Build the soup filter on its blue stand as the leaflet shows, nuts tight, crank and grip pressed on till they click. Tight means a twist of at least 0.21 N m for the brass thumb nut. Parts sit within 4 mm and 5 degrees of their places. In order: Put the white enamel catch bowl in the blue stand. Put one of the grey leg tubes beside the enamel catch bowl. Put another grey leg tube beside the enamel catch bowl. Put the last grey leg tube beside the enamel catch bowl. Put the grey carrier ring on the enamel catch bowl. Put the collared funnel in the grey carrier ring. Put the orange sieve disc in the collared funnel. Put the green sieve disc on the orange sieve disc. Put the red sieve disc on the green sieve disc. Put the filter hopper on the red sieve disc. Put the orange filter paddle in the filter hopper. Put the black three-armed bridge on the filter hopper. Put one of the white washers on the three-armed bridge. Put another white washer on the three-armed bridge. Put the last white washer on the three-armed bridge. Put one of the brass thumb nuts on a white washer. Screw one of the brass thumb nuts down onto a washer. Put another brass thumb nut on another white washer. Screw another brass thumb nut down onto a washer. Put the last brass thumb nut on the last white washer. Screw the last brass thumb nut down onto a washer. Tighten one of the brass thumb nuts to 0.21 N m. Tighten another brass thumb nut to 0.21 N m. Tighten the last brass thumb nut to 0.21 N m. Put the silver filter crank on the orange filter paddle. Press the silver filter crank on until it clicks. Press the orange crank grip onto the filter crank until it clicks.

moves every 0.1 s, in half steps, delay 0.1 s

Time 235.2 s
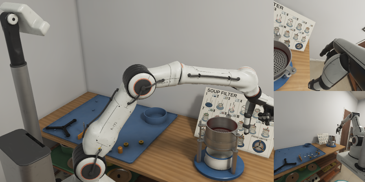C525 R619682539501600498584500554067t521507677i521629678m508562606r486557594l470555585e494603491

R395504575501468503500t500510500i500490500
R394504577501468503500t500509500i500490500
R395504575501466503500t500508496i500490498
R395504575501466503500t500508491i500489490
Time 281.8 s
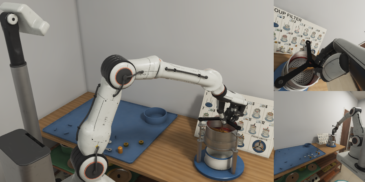C525 R601688560504600505589494545012t522549676i534581679m509582678r485561579l468560572e481597494

R496504498
R497506497
R499506497
R498508499t505535486m498485493
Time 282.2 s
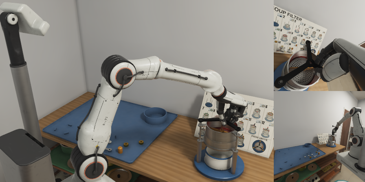C525 R601690559504600505589494545012t522549676i534581679m509582678r485561579l468560572e481597494

R498508499
hold
hold
hold
hold
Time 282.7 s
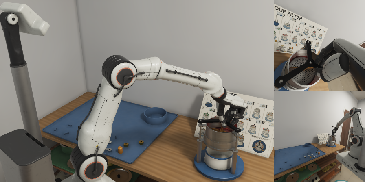C525 R601691560504600505589494545012t522549676i534581679m508582678r485561579l468560572e482597494

hold
R496502498
R496506498
R498510499
R498510499
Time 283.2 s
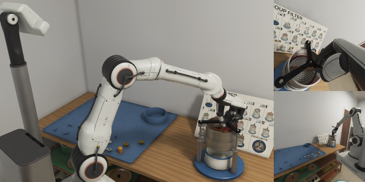C525 R600693560504600505589494545012t522549676i534581679m508582678r485561579l468560572e482597494

R499508497
R499506497
R499508497
R496510498
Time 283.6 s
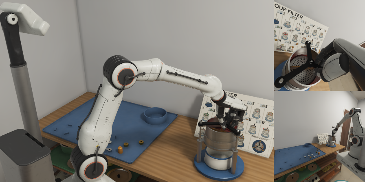C525 R601695560504600505589494545012t522549676i534581679m508582678r485561579l468560572e483598494

Ri496479491
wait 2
Rt502518495i497490497m500493497
Rt500501500i499500500m500500501
Rt500499500i500501500m500501500
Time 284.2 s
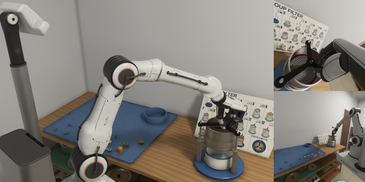C525 R600695560504600505589494545013t521548677i534582679m508583678r485561579l468560572e483598494

Rt500499500i500501500m500501500
Rt500498499i500502499m500502499
Rt500498499i500502499m500502499
Rt500492500i500511499m500509499r500497504l501498504
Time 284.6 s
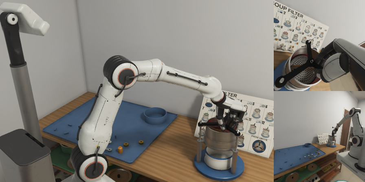C525 R600696560504600505589494545018t521545676i535585678m508585678r485561579l468560572e483598494

Rt500491501i499512500m500511500r500498504l500499505
Rt500494501i499508500m501508501r501497509l501498505
Rr500499506l502496505
Rl502497505
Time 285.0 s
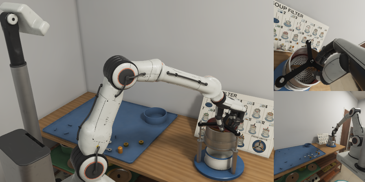C525 R600696560504600505589494545037t521537677i534596678m509595678r486558587l469557578e483598494

Rr500500503l501499506
Rr500500503
Rr500500503
Rr500500503
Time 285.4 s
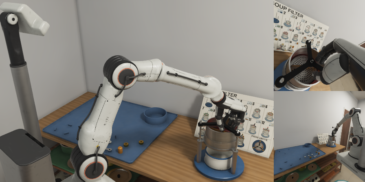C525 R600696560504600505589494545037t521537677i534595678m509596678r486558592l470555584e483598494

Rr500499502
R498496499
R498492499
R499484497
R499478497
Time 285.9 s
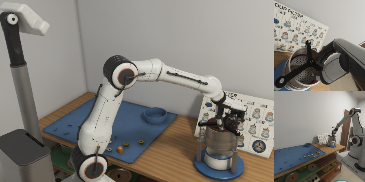C525 R600694560504600505589494545037t521537677i534595678m509596678r486557594l470555585e482597494

R499472497
R498468499
R498472499
hold
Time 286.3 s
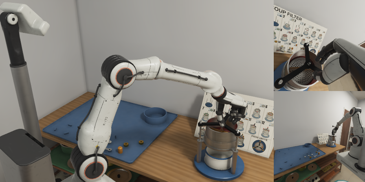C525 R600689560504600505589494545037t521537677i534595678m509596678r486557594l470555585e481597494

hold
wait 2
Rt500499500i500502501m500499499
Rt500488502i498515503m499488492
Rt500469503i496534503m498473468
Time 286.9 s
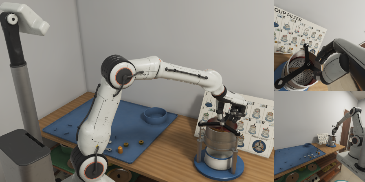C525 R600688560504600505589494545037t521537677i534596678m509595678r486557594l470555585e481597494

Rt501459500i491542498m499472447
Rt501462496i491534495m501485446
Ri492518495m502494464
Ri497507498m501498485
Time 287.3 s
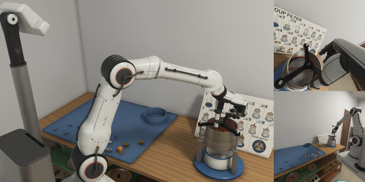C525 R600688560504600505589494545093t522490677i524645677m508564616r486557594l470555585e481597494

Rm500498494
Rm500500498
Rt500499500
R490494493t499509501i499495502
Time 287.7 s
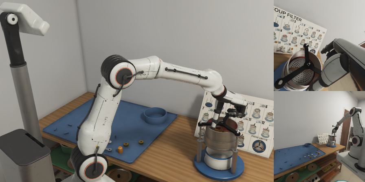C525 R600688560504600505589494545099t522485675i522649676m509562606r486557594l470555585e481597494

R473486486t499512501i499489502
R451478477t500514501i500489501
R429472472i500491500
R413480489497500501500i500494498
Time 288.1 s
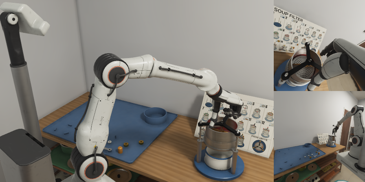C525 R593685556504600506589494545080t521498677i521635679m509562606r486557594l470555585e475594491

R401494523i500492499
R399510555497500503500t500501498i500489500
R402518574t500508499i500487500
R407522580497500503500t500512500i500488500
